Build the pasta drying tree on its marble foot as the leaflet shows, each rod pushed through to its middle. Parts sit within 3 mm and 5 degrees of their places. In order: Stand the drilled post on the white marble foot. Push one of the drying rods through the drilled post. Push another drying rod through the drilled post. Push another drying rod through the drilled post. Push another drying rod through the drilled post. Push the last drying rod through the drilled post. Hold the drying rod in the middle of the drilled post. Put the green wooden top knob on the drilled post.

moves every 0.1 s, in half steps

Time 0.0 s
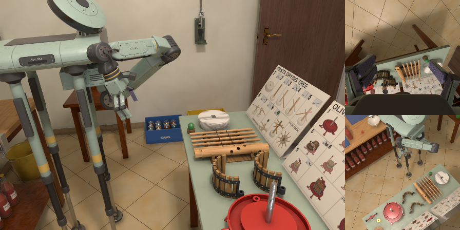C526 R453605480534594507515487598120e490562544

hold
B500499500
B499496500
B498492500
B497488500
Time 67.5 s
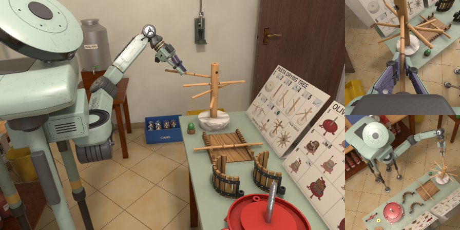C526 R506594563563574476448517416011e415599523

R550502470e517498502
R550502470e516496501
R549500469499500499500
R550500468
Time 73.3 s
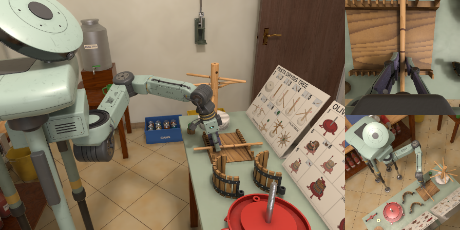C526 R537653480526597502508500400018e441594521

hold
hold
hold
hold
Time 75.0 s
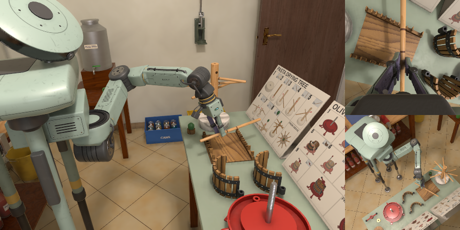C526 R541632475537593498544481412011e439587519

R517468485486466489500
R517470485487468488500e509510503
R518470487487466488500e511512503
R519468485488466486500
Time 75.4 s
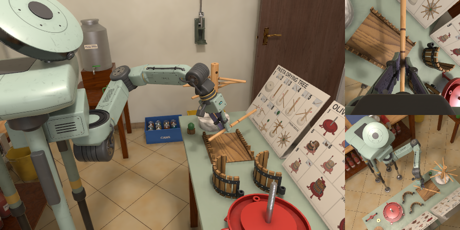C526 R544626473544590499559470425011e440587519

R520466488488466486500
R520466488488466486500e514494494
R522466491490466488500e521504498
R525464491488466486500e522498494
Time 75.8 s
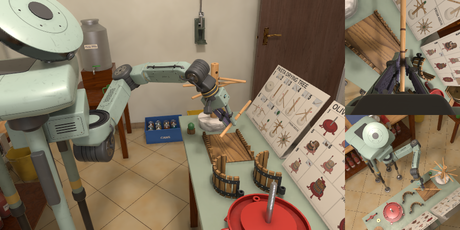C526 R548619470552585504572458445011e443585517

R524464492490466485500e521492492
R522464494491466486500e530504495
R524464498491466486500e531498491
R527464498491466486500e535502489
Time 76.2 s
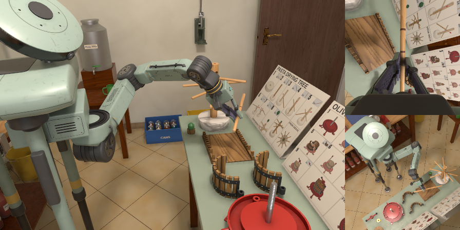C526 R554611469559580513579446471011e449585516

R527460501493466485500e539504488
R526462502493466485500e534492485
R527460504494466483500e534486482
R526460505495466485500e542496482
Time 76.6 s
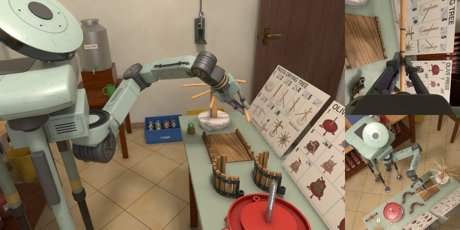C526 R560602469563574525577436494011e456584513

R526462508495464485500e542492479
R527464512498464484500e538482475
R526462514500466483500e542492473
R524462515500466483500e543498475
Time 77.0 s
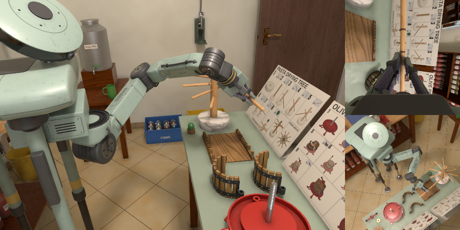C526 R565595471563568537570429512011e465582508

R522466521500466486500
R518468525501468487500
R505478530503480491500
R494490533501490496500
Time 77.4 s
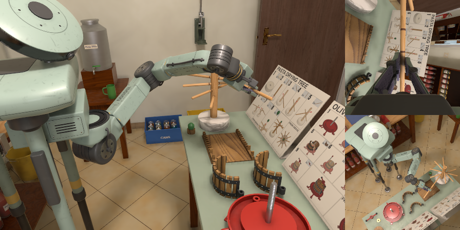C526 R568589477559562551559423525011e470580504

R487498537
R485500533e475502515
R489500523
R493498513
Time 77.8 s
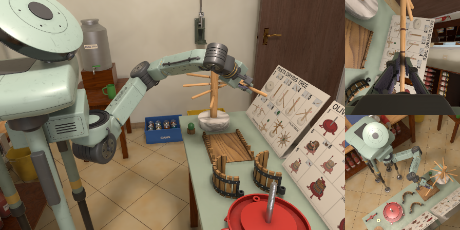C526 R565588483559562551558423526011e465581507

R497500506
hold
hold
hold
R495500514
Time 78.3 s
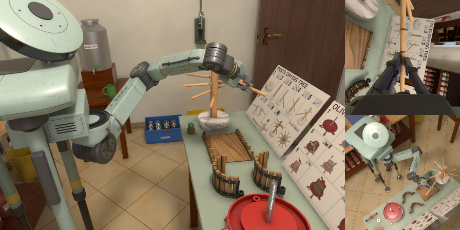C526 R565588484559562551559423526011e465581508

R487500529
R485502533
R488500527
R491500524e480500509
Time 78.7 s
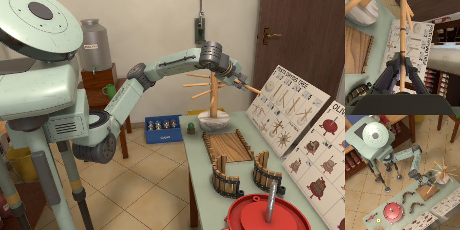C526 R562588490559562551559423526011e461583511

R491500521
R489500526
R489500526
R492500517
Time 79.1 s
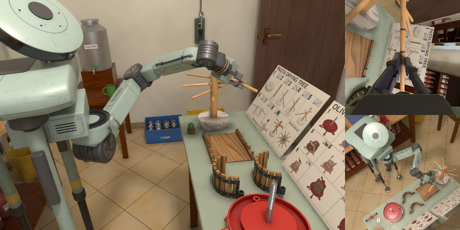C526 R560589495559562551559423526011e457584513

hold
R500500500
hold
R500500503
R492500520
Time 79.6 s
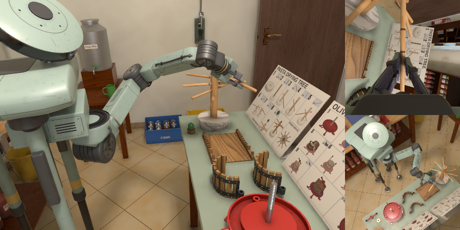C526 R560589496559562551559423526011e456584513

R484500537e471506513
R477500550
R477500553
R477500556
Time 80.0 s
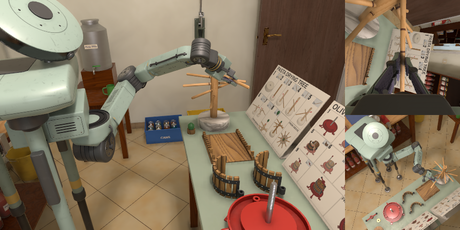C526 R556589505559562551559423526011e449587517

R476500554e464512512
R476500554e462508511
R477500553
R477500556
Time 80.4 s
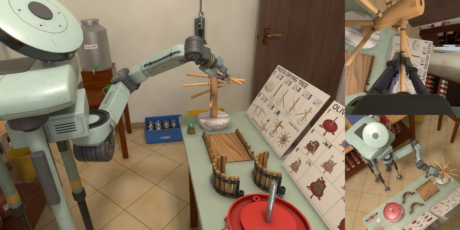C526 R550589518559562551559423526011e441590520

R479500554501498501500
R480500550e472508506
R481498543e473506505
R487498529e480504503
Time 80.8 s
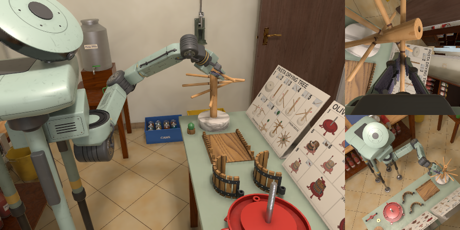C526 R546589528558563551559424527011e436593521

R493498516
R497500506
hold
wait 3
R500500500
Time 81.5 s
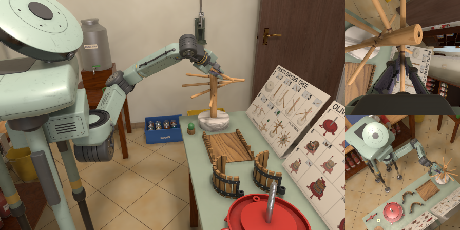C526 R546589529558563552559424526011e434593521

R500502500
hold
hold
hold
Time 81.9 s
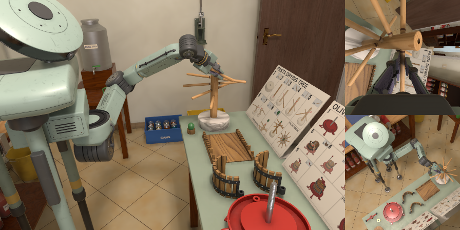C526 R546589529558562552559423526011e434593521

hold
hold
hold
R500502500
hold
